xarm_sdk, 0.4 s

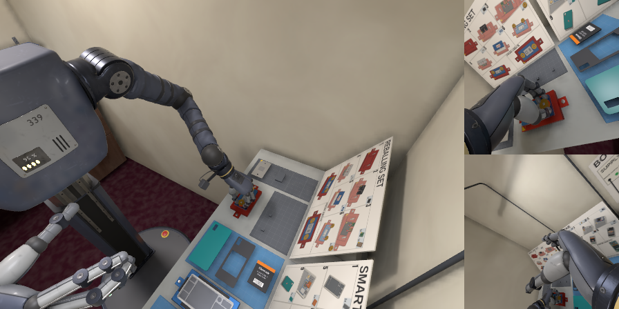R 431 -46 470, 3 100 0, 100 -3 -9, 96, tips 15 -12 123, 21 106 124, 4 106 125, -13 107 122, -28 104 102. L 409 334 39, 0 0 -100, -98 -19 0, 16, tips 19 -30 125, 24 -62 125, 6 -61 124, -10 -40 60, -21 -39 55. Camera 669 -42 739, -43 57 -70, 82 56 -5
right.set_servo_cartesian([430.6, -46.3, 470.2, -89.9, -85.1, -1.8])
right.set_gripper_position(850)
right.move_thumb(14.9, -12.0, 123.1)
right.move_index(21.1, 105.7, 124.2)
right.move_middle(3.9, 106.3, 125.3)
right.move_ring(-12.5, 106.7, 121.6)
right.move_little(-28.1, 104.4, 102.2)
left.set_servo_cartesian([408.7, 334.1, 39.2, -179.7, 0.1, -79.1])
left.set_gripper_position(143)
left.move_thumb(19.4, -30.2, 124.6)
left.move_index(24.2, -62.1, 125.4)
left.move_middle(5.7, -60.5, 124.3)
left.move_ring(-9.8, -40.5, 60.4)
left.move_little(-20.9, -39.5, 54.7)

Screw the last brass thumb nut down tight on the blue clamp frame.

right.set_servo_cartesian([431.2, -46.6, 470.0, -89.7, -85.1, -2.0])
left.set_servo_cartesian([409.6, 332.4, 39.1, -179.5, -0.4, -102.6])
left.set_gripper_position(0)
left.move_thumb(16.2, -59.3, 113.5)
left.move_index(21.5, -48.0, 120.0)
left.move_middle(5.7, -51.3, 120.2)
left.move_ring(-10.2, -41.0, 57.6)
left.move_little(-21.2, -40.7, 51.7)
